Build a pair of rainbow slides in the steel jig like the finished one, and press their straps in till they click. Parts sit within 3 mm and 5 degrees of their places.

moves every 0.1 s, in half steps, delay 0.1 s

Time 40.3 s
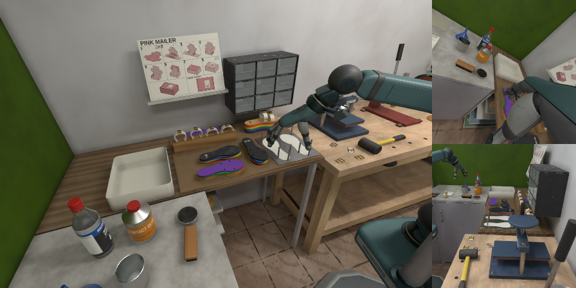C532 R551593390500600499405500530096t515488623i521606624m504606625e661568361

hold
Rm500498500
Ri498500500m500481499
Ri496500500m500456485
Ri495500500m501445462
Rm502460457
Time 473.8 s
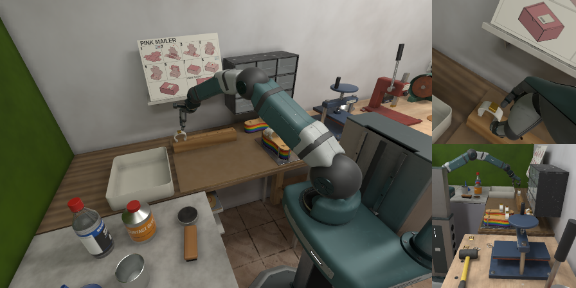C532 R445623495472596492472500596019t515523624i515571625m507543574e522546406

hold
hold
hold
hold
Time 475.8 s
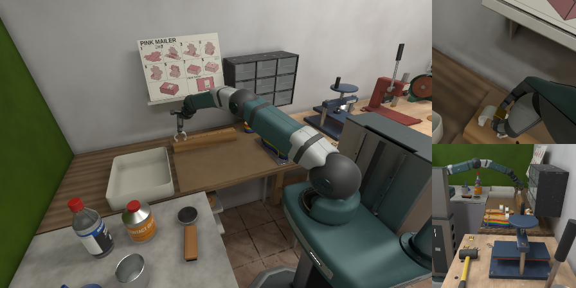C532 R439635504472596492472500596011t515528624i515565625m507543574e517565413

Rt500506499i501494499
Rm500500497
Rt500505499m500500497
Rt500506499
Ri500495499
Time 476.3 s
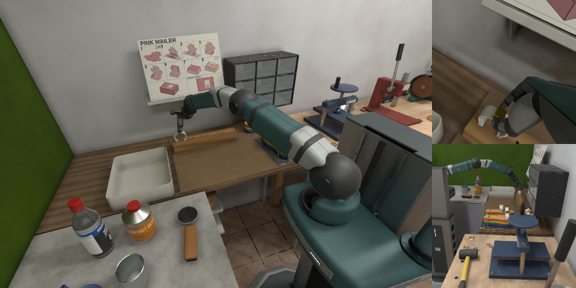C532 R439635504472596492472500596009t515529624i516563625m507543569e517565413

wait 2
R500492500
R500480500
R500468500t500507498i501493498
R500462500t500508498i501492498m500501499
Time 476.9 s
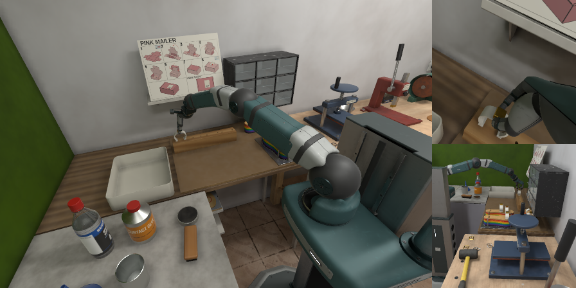C532 R439632504472596492472500596009t515530624i515563625m507543569e518563413

R500458500t501509498i502491498m500501498
R500458500t501510497i501490497m500500498
R500460500t501511497i501489497m500500497
R502458499t501507498i501493498
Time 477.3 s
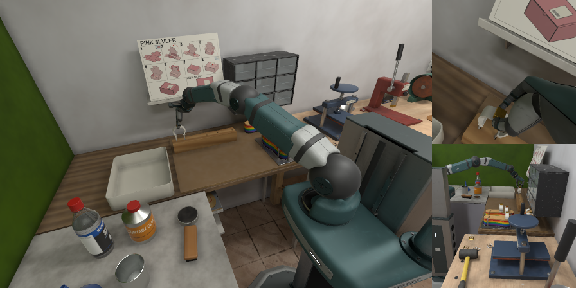C532 R439624504472596492472500596008t515530624i515563625m507544567e518560412

R509454493t501505499i501495499
R521450481
R546446461500502500500
R570442440
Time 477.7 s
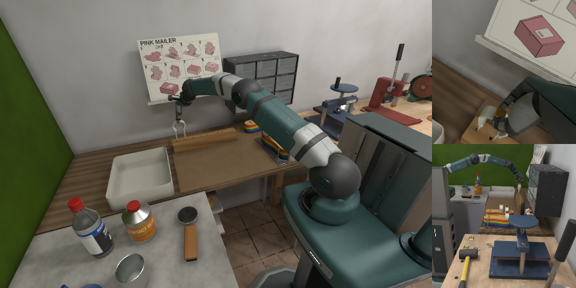C532 R442614501472596492473500596009t515530624i515563625m507544565e522548408

R584442429499502498500t501507499i501493498
R584444426499502498500t501508498i501492497
R583446427499502498500t501509498i501491497m500501499
R581448431498502497500t501511497i501490497
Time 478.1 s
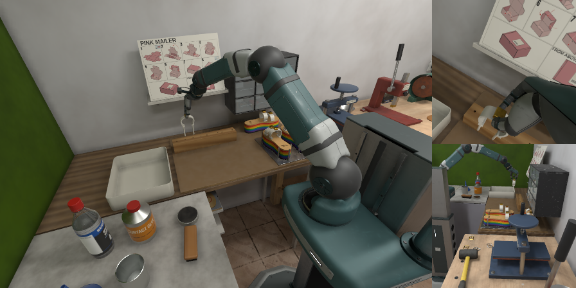C532 R459602487472596493475499597009t515530624i516563625m507544565e536525392

R567458442498502497500t501512497i502489497
R548470457499502498500t501513496i502488496m500500499
R524486479
hold
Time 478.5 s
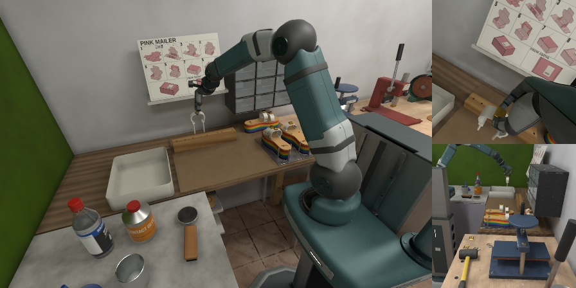C532 R472594476472596494477499597008t515530624i516562625m507545563e544516382

Rt501509498i501492498
Rt500505499i500495499
R500498500i501495499m499500501
B496500500
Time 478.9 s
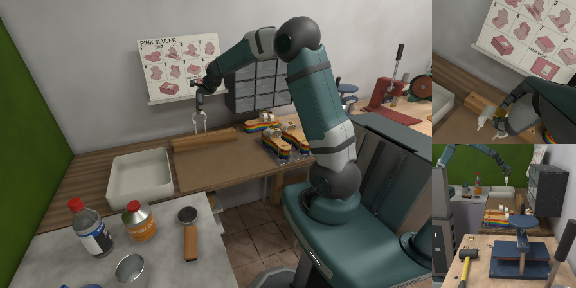C532 R472594475473596493476500597009t515530624i515563625m507545563e544516382

Rm500499502 B489500500
B481500501
B474500502
B467500503
